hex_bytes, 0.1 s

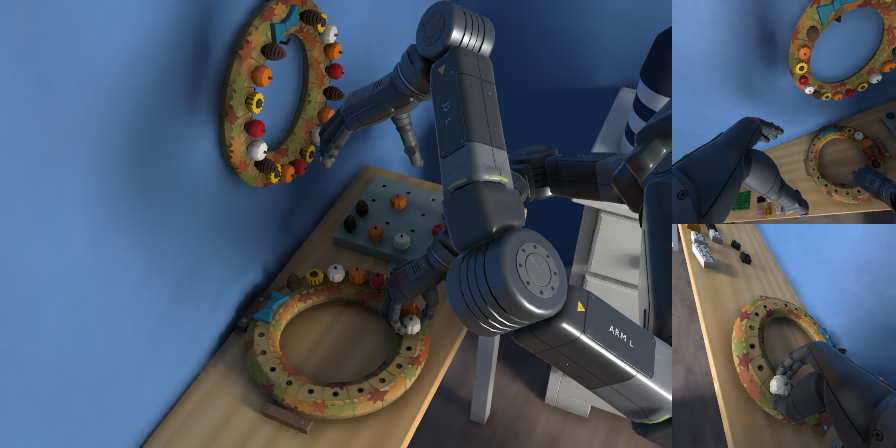R 81 1076 946, 0 100 0, -98 0 -21, 25, tips 15 26 124, 23 66 125, 6 66 125, -10 43 56, -22 42 51. L 20 658 886, 0 100 0, 97 0 -23, 96, tips 15 12 123, 21 -106 124, 4 -106 125, -13 -107 122, -28 -104 102. Base. Camera 1139, -3 66 75, 100 5 0

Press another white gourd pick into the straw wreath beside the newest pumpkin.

8097F67FF800800800C327DC69587F8118B382F8028B4844800800800800800800800800800800800800000800800800800800800800800800800800800800800800800800800
